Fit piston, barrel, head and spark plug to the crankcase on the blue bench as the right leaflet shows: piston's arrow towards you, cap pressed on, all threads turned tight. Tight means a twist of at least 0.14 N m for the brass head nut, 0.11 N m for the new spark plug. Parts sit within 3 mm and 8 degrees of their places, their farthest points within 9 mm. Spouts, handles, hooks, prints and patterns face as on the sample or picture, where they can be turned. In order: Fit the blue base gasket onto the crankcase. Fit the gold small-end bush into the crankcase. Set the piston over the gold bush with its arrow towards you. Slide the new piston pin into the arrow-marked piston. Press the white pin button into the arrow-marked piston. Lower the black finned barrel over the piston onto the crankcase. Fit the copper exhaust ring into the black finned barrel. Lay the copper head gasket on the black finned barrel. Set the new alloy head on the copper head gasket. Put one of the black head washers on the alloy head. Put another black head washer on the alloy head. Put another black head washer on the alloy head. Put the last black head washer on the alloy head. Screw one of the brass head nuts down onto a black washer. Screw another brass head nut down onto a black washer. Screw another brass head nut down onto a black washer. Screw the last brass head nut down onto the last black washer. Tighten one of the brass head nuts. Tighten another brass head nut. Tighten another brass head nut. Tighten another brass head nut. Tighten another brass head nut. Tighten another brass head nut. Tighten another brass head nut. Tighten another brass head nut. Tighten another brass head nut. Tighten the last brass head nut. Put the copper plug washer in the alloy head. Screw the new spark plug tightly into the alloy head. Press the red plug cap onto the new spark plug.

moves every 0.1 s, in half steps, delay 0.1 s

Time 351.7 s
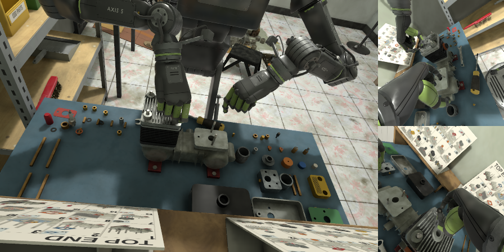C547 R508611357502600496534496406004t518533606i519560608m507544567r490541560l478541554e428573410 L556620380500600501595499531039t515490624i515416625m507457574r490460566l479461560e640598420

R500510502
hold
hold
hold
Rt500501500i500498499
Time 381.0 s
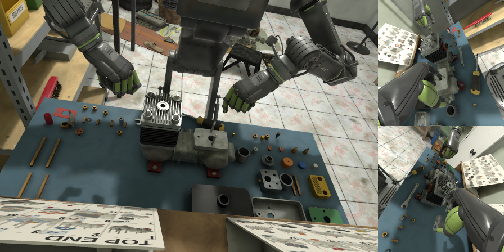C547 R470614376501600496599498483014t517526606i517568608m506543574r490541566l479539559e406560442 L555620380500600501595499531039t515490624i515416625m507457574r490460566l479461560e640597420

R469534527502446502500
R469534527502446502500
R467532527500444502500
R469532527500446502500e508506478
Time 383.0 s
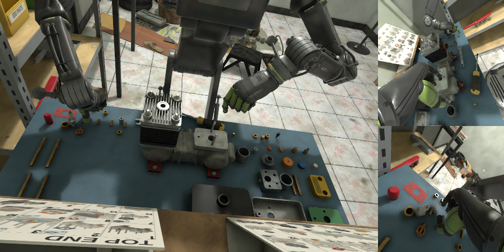C547 R443660390501600500492500600015t517526606i517568608m506543574r490541566l479539559e419578423 L555620380500600501595499531039t515490624i515416625m507457574r490460566l479461560e640598420

hold
hold
hold
R502508502
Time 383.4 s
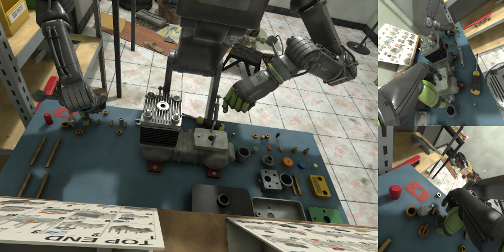C547 R442661390500600500492500600015t517526606i517568608m506543574r490541566l479539559e420579423 L555620380500600501595499531039t515490624i515416625m507457574r490460566l479461560e640598420

R502520502498500498500
R502522502
R502516502
R502508502
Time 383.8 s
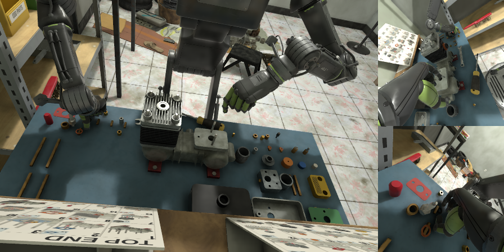C547 R443665389501600500492500600014t517526606i517568607m506543574r490541566l479539559e421581423 L555620380500600501595499531039t515490624i515416625m507457574r490460566l479461560e640598420

hold
hold
Rt500505500i500496501
hold
R502502500i500496501
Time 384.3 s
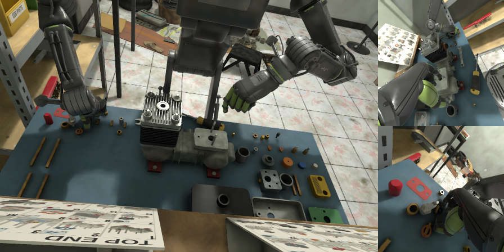C547 R443665390501600500492500600013t517527606i517567607m506543574r490541566l479539559e421581423 L555620380500600501595499531039t515490624i515416625m507457574r490460566l479461560e640598420

Ri500496501
Rt500501500i500496501
Rt500502500i500496501
Rt500503500i500496501
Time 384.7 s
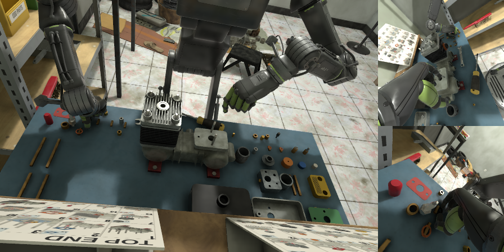C547 R443665390501600500492500600006t517532606i518562607m506543574r490541566l479539559e421581423 L555620381500600501595499531039t515490624i515416625m507457574r490460566l479461560e640598420

Rt500503500i500496501
Ri500498500
Rt500500499i500498499r500500499
R500502500t501502498i501496498m500500497r500500497l500500498
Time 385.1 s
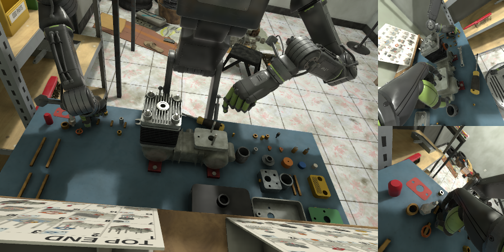C547 R443665390501600500492500600004t517533607i518561608m506543574r490541566l479539559e421581423 L555620381500600501595499531039t515490624i515416625m507457574r490460566l479461560e640598420

R500494500l501500497
R500484502t501503498m500500497r500500497
R500472502m500500497r500500497l501501497
R500466502t500502499i500497499m500500497
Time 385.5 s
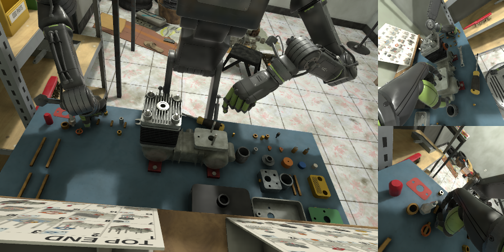C547 R443663389501600499492501600004t518533606i518560608m506544570r490540563l479539556e420580423 L555620380500600501595499531039t515490624i515416625m507457574r490460566l479461560e640598420

R502476502m500500497r500500497l500501498
R502490502t500501500i500499500r499501498
Rr499501499
Rt500503501i500497501m500500507r500499506l500499506
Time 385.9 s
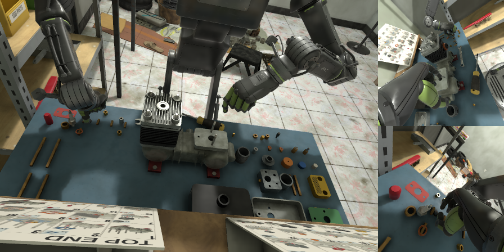C547 R443660389501600499492501600000t518535605i519557607m506544567r490541560l479540554e419578424 L555620380500600501595499531039t515490624i515416625m507457574r490460566l479461560e640598420

Rt500504501
Ri501496501
Rt500503500i501496500l500500501
Rt500491500i499510500
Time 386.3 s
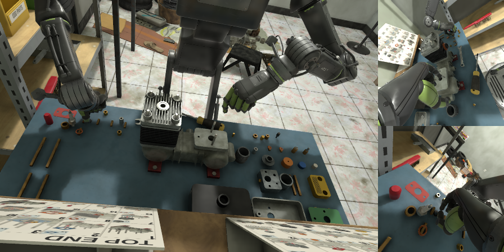C547 R443660389501600499492501600000t518539606i519554608m506543574r490540566l479539560e419578424 L555620380500600501595499531039t515490624i515416625m507457574r490460566l479461560e640598420

Rt499487501i498515500
Ri498512500
Rt500495500
hold
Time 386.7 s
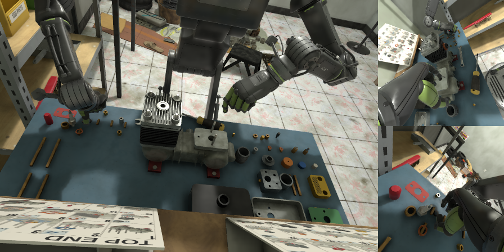C547 R443660389501600499492501600013t517527607i517567608m506544574r490540566l479539560e419578424 L555620380500600501595499531039t515490624i515416625m507457574r490460566l479461560e640598420

hold
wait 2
R502506500502500502500
R502516498504500501500
R502520498504500501500
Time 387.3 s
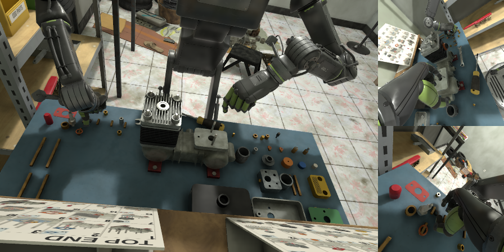C547 R443662389501600501492499600014t517527607i517567608m506544574r490540566l479539560e421580422 L555620380500600501595499531039t515490624i515416625m507457574r490460566l479461560e640598420

R502518498
R502514500
R500512502500500500500
R500508502
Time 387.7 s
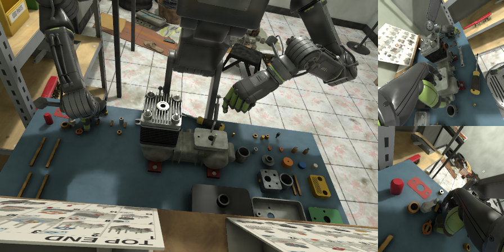C547 R443665389500600502492498600014t517527606i517567608m506544574r490540566l479539560e422582421 L555620380500600501595499531039t515490624i515416625m507457574r490460566l479461560e640598420

hold
hold
hold
Rt500505500i500495500
hold
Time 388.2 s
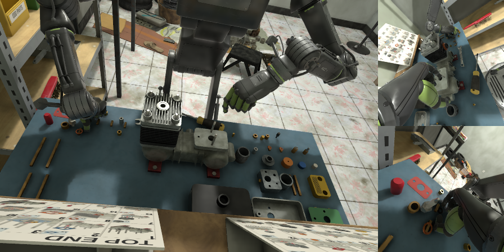C547 R443665388500600502492498600013t517527606i517566607m506544574r490540566l479539560e423582421 L556620380500600501595499531039t515490624i515416625m507457574r490460566l479461560e640598420

hold
Ri500496501
Ri500496501
Rt500502501i500496501
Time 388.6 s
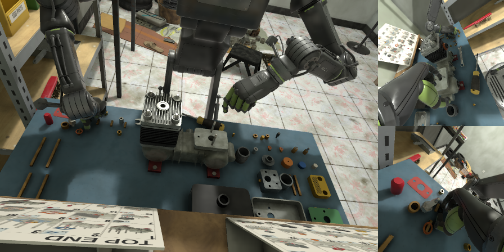C547 R443665389500600502492498600006t517532606i518561607m506544574r490540566l479539560e423582421 L555620380500600501595499531039t515490624i515416625m507457574r490460566l479461560e640598420

Rt500503501i500496501
Rt500503501i500496501
Rt500501499i500499499l500500499
Rt501502498i501497498m500500497r500500498l501500497
